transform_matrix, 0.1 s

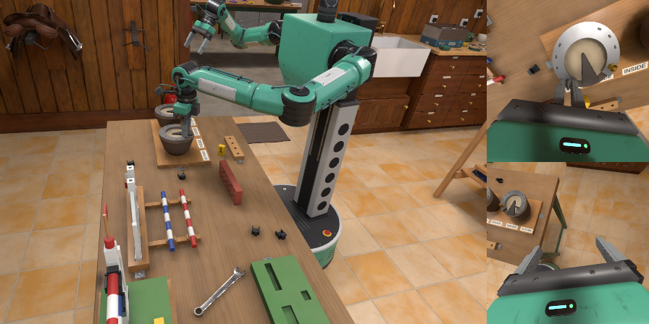R 457 -414 266, 56 12 -82, 20 -98 0, 110. L 678 106 122, 1 0 -100, -66 -75 0, 12. Base. Camera 1030 1105 698, -43 -72 -55, -88 46 9
right matrix: 0.802 0.204 0.561 0.457 0.167 -0.979 0.118 -0.414 0.574 -0.001 -0.819 0.266; gripper: 0.110
left matrix: 0.752 -0.659 0.006 0.678 -0.659 -0.752 -0.002 0.106 0.006 -0.002 -1.000 0.122; gripper: 0.012
base: 0.000 0.000 0.000

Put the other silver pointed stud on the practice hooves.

right matrix: 0.802 0.204 0.562 0.456 0.167 -0.979 0.117 -0.413 0.574 0.000 -0.819 0.267
left matrix: 0.752 -0.659 0.005 0.678 -0.659 -0.752 -0.001 0.105 0.005 -0.002 -1.000 0.123; gripper: 0.027
